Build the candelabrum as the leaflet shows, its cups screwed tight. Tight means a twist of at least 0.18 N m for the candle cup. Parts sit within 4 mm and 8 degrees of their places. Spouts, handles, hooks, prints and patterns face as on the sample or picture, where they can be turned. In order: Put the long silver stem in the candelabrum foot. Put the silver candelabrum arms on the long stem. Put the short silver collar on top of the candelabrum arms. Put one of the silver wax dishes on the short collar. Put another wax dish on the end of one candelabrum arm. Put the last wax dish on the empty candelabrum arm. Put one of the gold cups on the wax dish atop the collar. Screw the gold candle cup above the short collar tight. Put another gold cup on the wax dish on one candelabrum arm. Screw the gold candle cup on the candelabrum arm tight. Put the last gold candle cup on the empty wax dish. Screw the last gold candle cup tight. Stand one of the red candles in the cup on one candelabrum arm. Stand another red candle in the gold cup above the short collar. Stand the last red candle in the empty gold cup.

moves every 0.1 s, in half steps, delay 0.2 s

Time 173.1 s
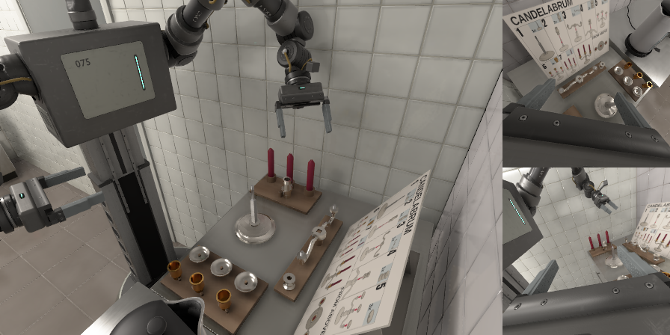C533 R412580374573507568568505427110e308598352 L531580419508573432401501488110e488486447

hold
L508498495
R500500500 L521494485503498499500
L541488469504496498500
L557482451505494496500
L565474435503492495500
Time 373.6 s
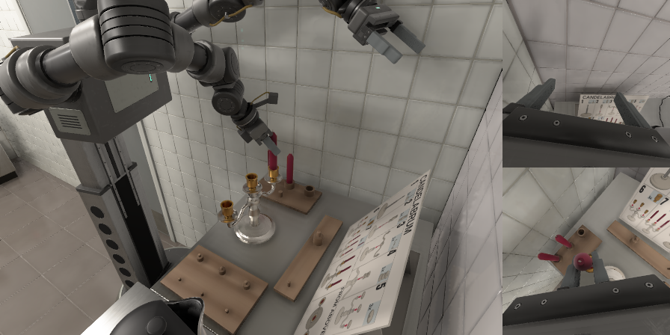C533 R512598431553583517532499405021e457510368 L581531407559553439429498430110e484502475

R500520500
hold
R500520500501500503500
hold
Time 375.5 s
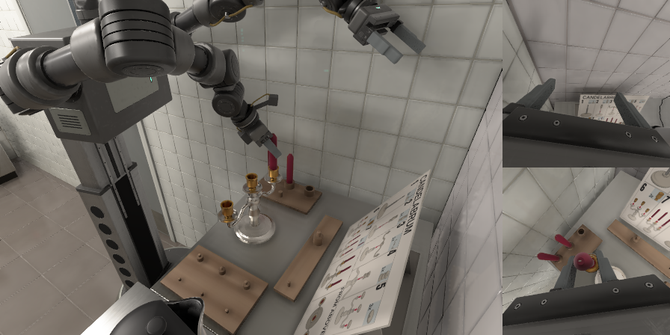C533 R512599431553583518532500405036e457510368 L581531407559553439429498430110e484502475

R499436502
R501428503
R500430507
R499448528500496500500
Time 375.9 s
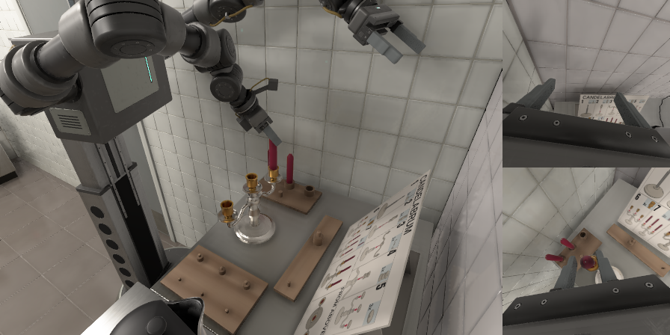C533 R512587431553583518532500405036e454503368 L581531407559553439429498430110e484502475

R500470552499492502504
R502506579498488503500e524498563
R503534599498482503507e537518576
R500560604498478503500e543540574
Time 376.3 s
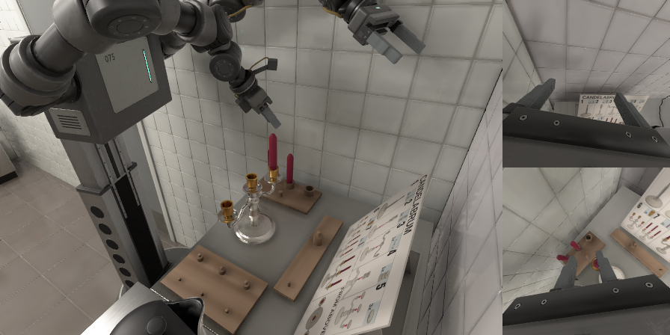C533 R512578438552583519536500407036e453496372 L581531407559553439429498430110e484502475

R499574599498478503503e542554572
R499586587499478502500e539564565
R500590575499478502500
R498584556499484502500
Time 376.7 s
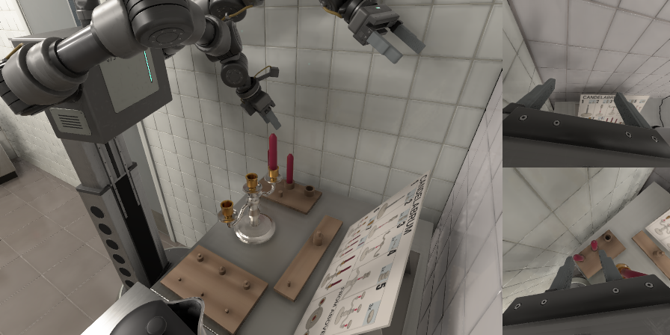C533 R512591459546585525549499413046e461502387 L581531407559553439429498430110e484502475

R497576538499490502500
R500554519
R500534507
R500514500
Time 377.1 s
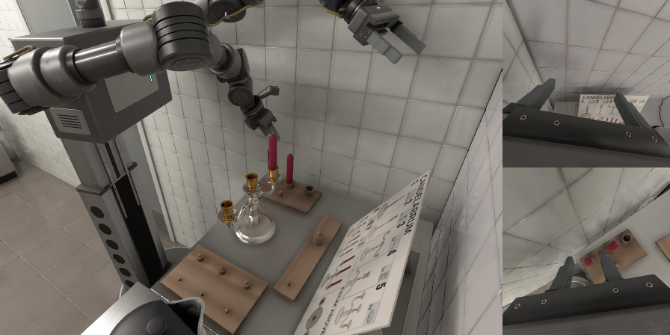C533 R512606469542586529557499418046e467516397 L581531407559553439429498430110e484502475

hold
hold
hold
hold
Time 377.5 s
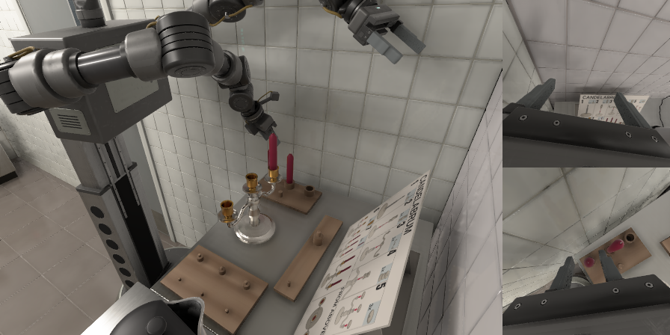C533 R512611470542586529557499418046e467519398 L581531407559553439429498430110e484502475

R498516499
R498534499
R498554499
R500566500
R500570500e505550508
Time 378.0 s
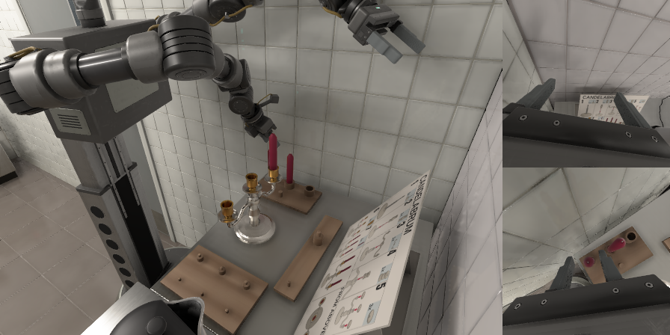C533 R512614470542586529558499418046e468522398 L581531407559553439429498430110e484502475

R499566502
R498550499
R498534499e502536497
hold
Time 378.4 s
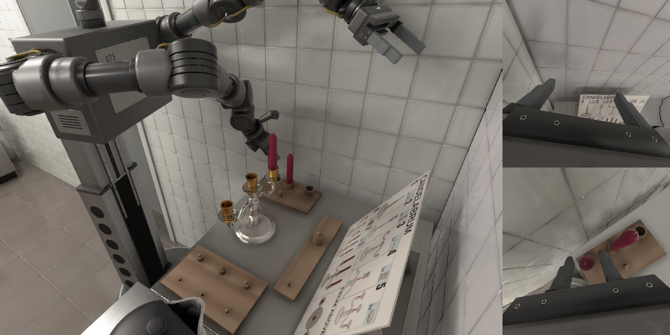C533 R512628470542586529558499418046e469532400 L581531407559553439429498430110e484503475

R498506499
hold
R500500500500500500460
R500498500500500500460
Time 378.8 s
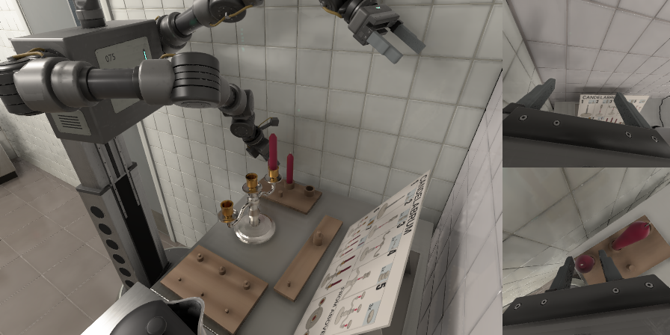C533 R512632470542586529558499418046e469537400 L581531407559553439429498430110e484502475

R500498500500500500460
R500500500500500500464
hold
hold
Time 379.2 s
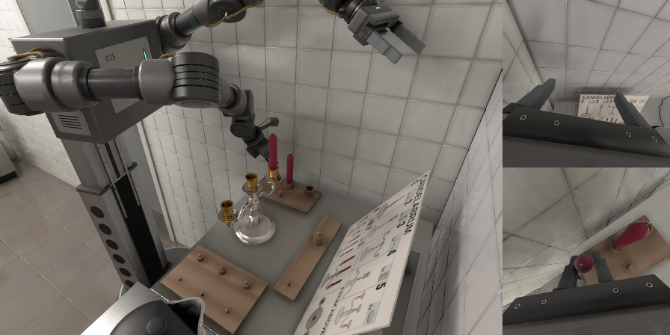C533 R512632470542586529558499418022e469537399 L581531407559553439429498430110e484502475

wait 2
R499484502
R498468499
R496450495
R488442490
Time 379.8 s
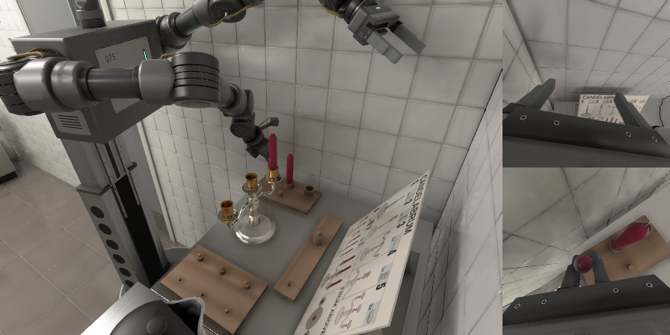C533 R512631470542586529558499418021e469536400 L581531407559553439429498430110e484502475

R474432474500504500500
R460426455502510501500
R453424440500516500500
R454424431500520500500e476424452
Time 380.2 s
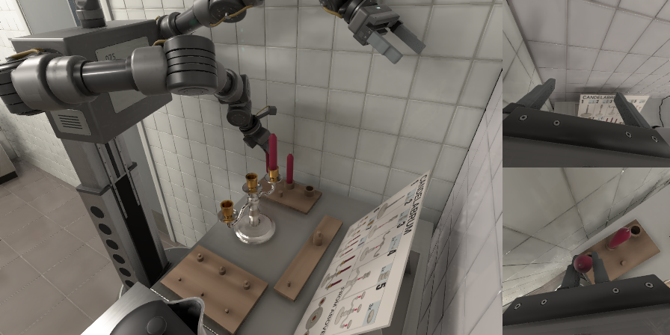C533 R509620467543586529557499418021e468527395 L581531407559553439429498430110e484502475

R457424423500522500500e471420453
R461426419499524502500
R469428414499524502500
R474430410499522502500
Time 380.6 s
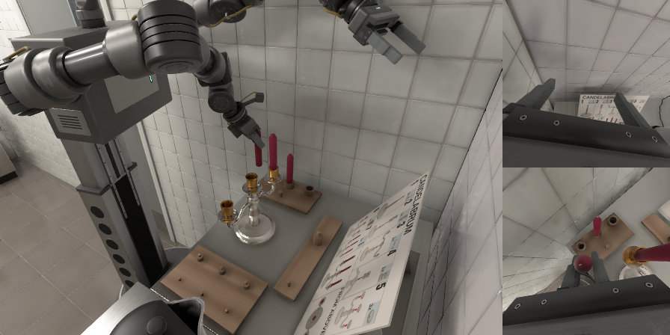C533 R500604454546585523546500411021e463512385 L581531407559553439429498430110e484502475

R482434406500522500500
R488440400500522500500e443446433
R497446396500522500500
R503458398500518500500
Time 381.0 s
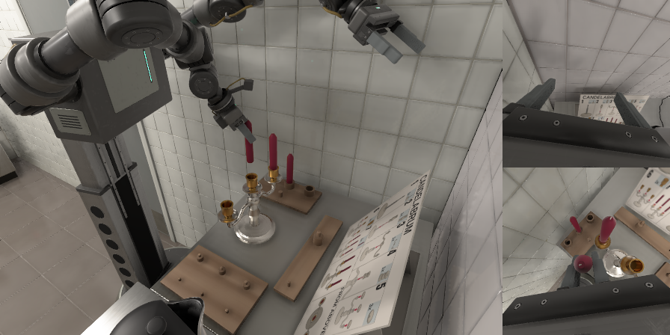C533 R495590436549586516531500405021e455499372 L581531407559553439429498430110e484502475

R510482414499512502500
R513502435
R512514463
R505518484
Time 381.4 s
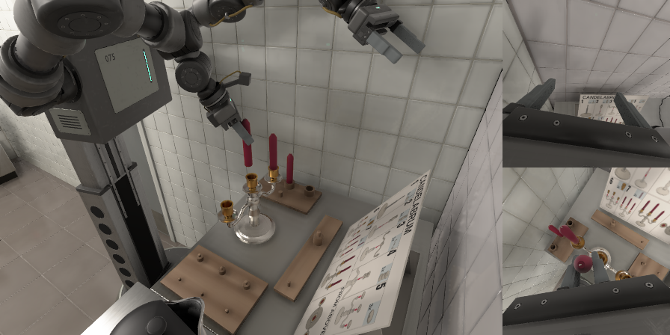C533 R495581415551586510519500402021e443494357 L581531407559553439429498430110e484502475

R501512498
R499504502
hold
hold
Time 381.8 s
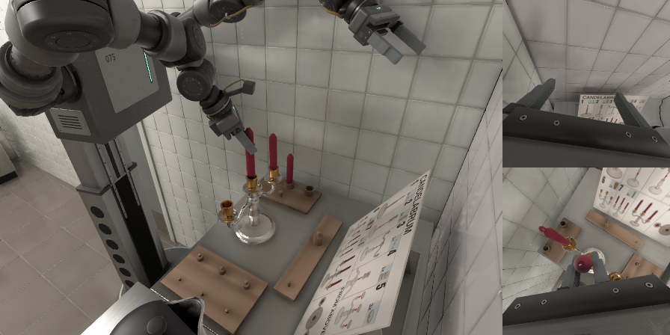C533 R496584410550586509518500402021e442497353 L581531407559553439429498430110e484502475

hold
R500502500
R500506500
R500508500
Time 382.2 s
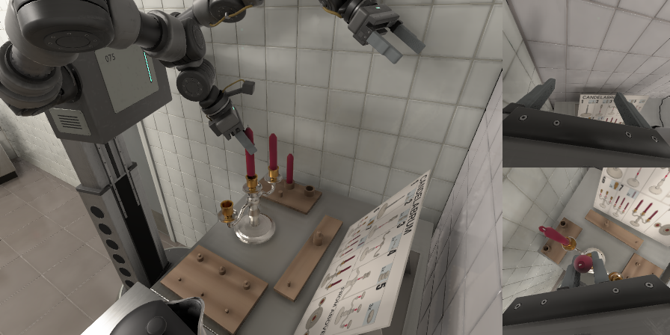C533 R496584410550586509518500402021e442497353 L581531407559553439429498430110e484502475

R500510500
R500510500
R500510500
R500510500
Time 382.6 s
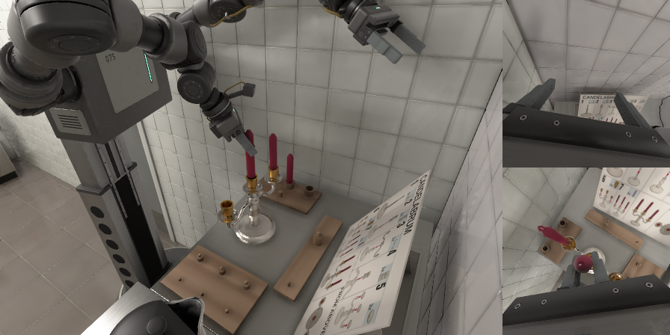C533 R496586410550586509518500402021e443498353 L581531407559553439429498430110e484502475

R499512502
R500514500
R500514500
R499512497
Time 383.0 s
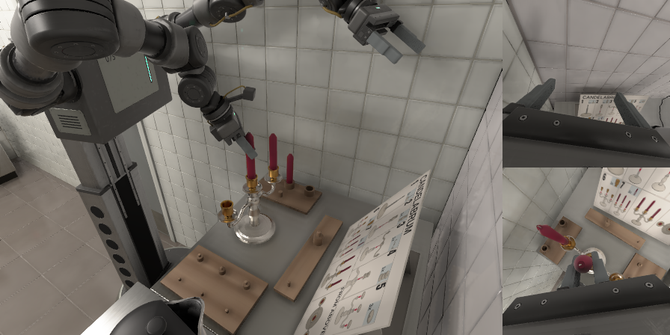C533 R496588410551586509518500402021e444500352 L581531407559553439429498430110e484502475

hold
hold
hold
R500510500e504500505
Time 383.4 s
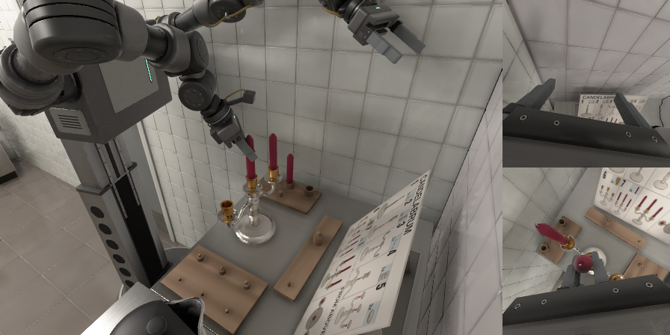C533 R496590410551586509518500402021e444501352 L581531407559553439429498430110e484502475

R500516500e507504507
R501520498
R501522498
R501520498
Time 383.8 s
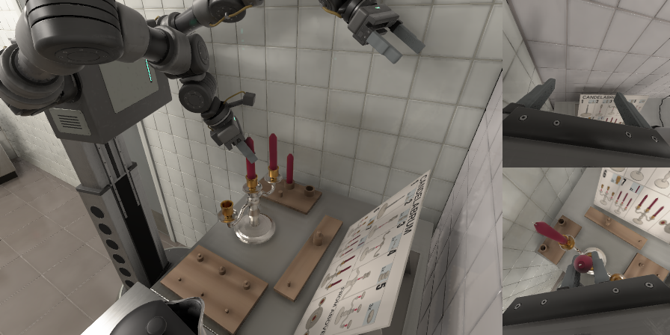C533 R496591410551586509518500402021e445501353 L581531407559553439429498430110e484502475

R499520497
hold
R501522498
hold
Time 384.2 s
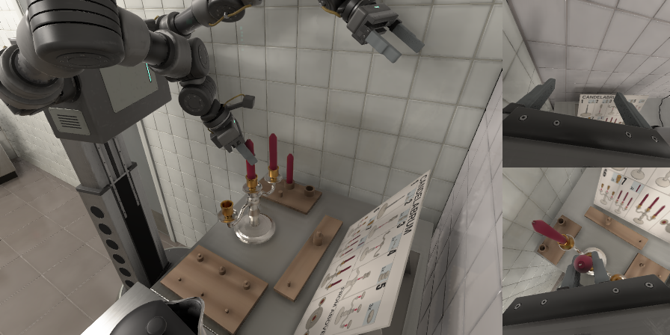C533 R496592410551585509518500402021e445503352 L580530407559553439429498430110e484502475

hold
R501514498
R501506498
R501502498
R501500498500500500515
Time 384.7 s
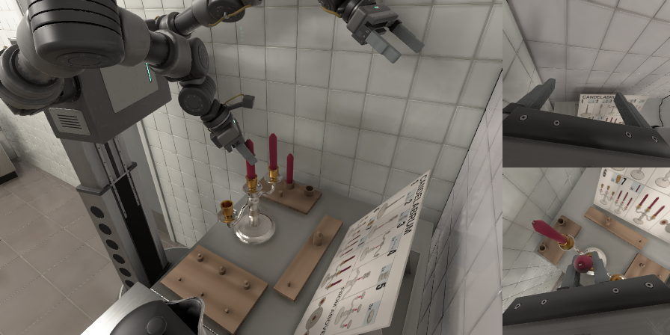C533 R496592410551585509518499402021e445503353 L580530407559553439429498430110e484502475

hold
hold
hold
hold
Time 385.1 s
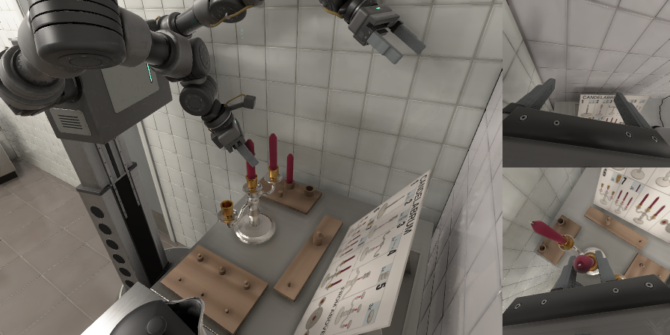C533 R497592410551586509518500402036e445503352 L581531407559553439429498430110e484502475

hold
R500484500
R500464500
R499446502
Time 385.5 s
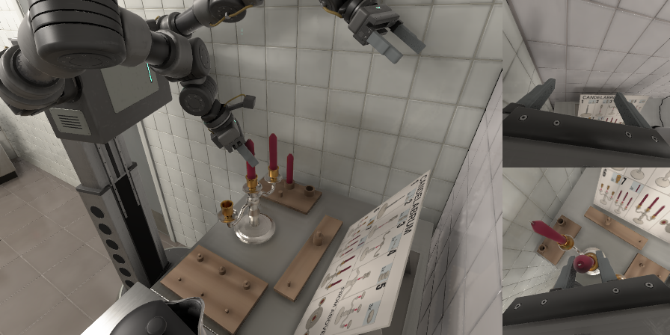C533 R497592410551586509518500402036e445503352 L581531407559553439429498430110e484502475

R497438501
R501430503e473446509
R505432508
R520438529500502500500
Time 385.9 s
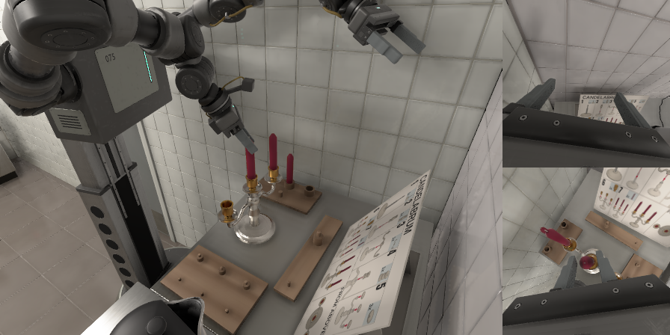C533 R496581410551585509518500402036e441496352 L581531407559553439429498430110e484502475

R535452553500504500503
R552474575498506499500
R563496592499508497505
R565520596500510496500e562512608
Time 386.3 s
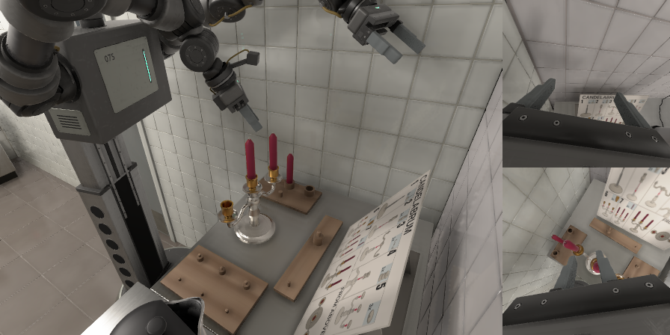C533 R501569417551585508516500401038e440487359 L580531407559553439429498430110e484502475

R563532595500510496500
R559546587500510496500
R556558580500510496504
R551574573500510496500
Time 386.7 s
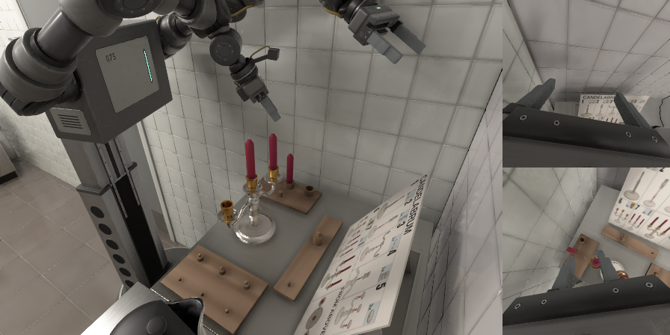C533 R514574437553585505510499400041e452489380 L581531407559553439429498430110e484502475

R547584568500510496500
R540596556502510494500
R532600544500508496500e528578568
R519594526500506496500e522574544
